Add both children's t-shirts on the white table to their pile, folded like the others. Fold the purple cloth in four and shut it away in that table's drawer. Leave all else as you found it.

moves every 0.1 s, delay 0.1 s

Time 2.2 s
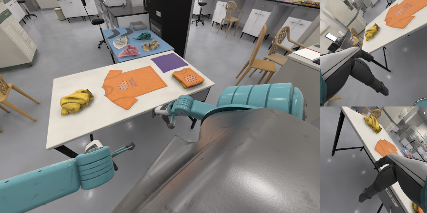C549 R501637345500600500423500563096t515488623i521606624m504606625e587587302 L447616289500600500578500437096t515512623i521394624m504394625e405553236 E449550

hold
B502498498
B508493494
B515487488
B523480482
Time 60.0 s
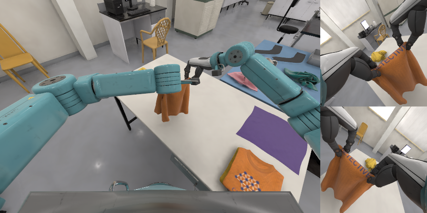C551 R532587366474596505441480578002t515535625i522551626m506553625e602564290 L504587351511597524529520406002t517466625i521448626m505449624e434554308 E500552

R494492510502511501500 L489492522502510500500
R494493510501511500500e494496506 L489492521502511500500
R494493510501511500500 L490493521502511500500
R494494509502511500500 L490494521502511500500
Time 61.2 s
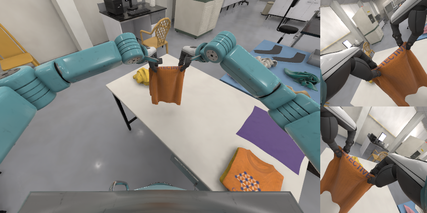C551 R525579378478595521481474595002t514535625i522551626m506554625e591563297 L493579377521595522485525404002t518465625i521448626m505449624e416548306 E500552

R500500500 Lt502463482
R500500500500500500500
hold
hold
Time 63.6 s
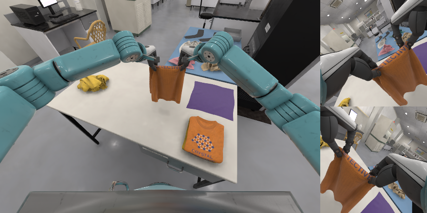C551 R524579378478595523484474595001t511536624i521550625m506554625e590564297 L493579378522595522483526405001t518465625i521448626m505449624e416548305 E500552

R500500500 B482488431
B484489437
B486491444
B488492452
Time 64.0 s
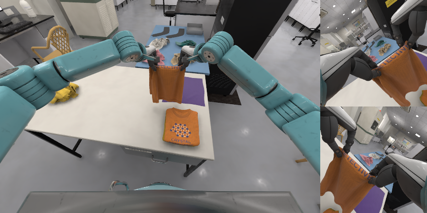C551 R524579378478595523484474595001t511536624i521549625m506554625e590564298 L493579378521595522483526405001t519465625i521448626m505450624e416548306 E500552

B491493462
B494495473
B496497485
hold
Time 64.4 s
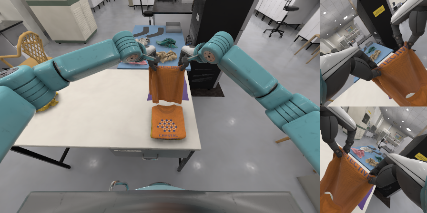C551 R524579378478595523484474595001t510536624i521549625m506555626e590564298 L493579378521595522483526405001t519465625i521448626m505450624e415548306 E500552

hold
hold
hold
hold
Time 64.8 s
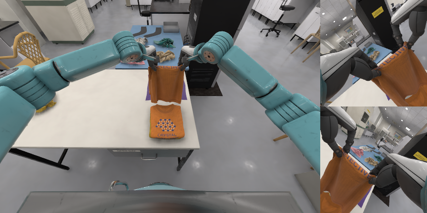C551 R524579378479595523484474595000t509536624i521549625m506555626e590564297 L493579378522595522483526405001t519465625i521448626m505450624e416548305 E500552

hold
hold
hold
hold
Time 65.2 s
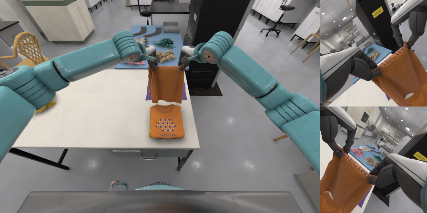C551 R524579378479595523484474595000t509536624i521548625m506555626e590564297 L493579378522595522483526405001t519465625i521448626m505450624e416548305 E500552

hold
hold
hold
R500500500
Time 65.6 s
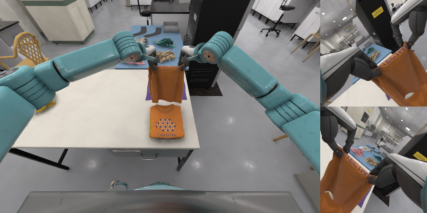C551 R524579378479595523484474595000t509536624i521548625m506555626e590564297 L493579378522595522483526405001t519465625i521448626m505450624e416548305 E500552

hold
hold
hold
hold
hold
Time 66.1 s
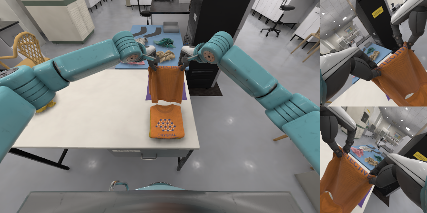C551 R524579378479595523484474595000t509536624i521548625m506555626e590564297 L493579378522595522483526405001t519465625i521448626m505450624e416548305 E500552

hold
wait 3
R500501504 L500501504
R501503509 L500503510
R501506516 L500506516
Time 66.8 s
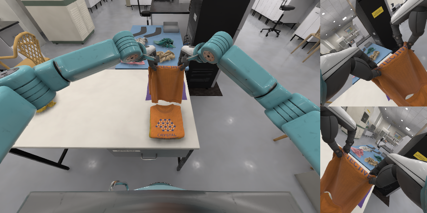C551 R524580379479595523484474595000t509536624i521548625m506555626e590564298 L493579379522595522483526405001t519465625i521448626m505450624e416548306 E500552

R501508520 L500508520
R500509520 L501510520
R501511519 L500512519
R501514516 L500515517
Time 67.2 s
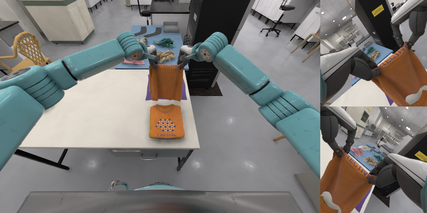C551 R524583387479595522484474595000t509536624i521548625m506555626e586563300 L493583387522595522483526405001t519465625i521448626m505450624e421548307 E500552

R501517513 L500517513
R500519504 L500519504501500500500
R500519495501500500500 L500519495502500500500
R500517487502500500500 L500518487502500499500
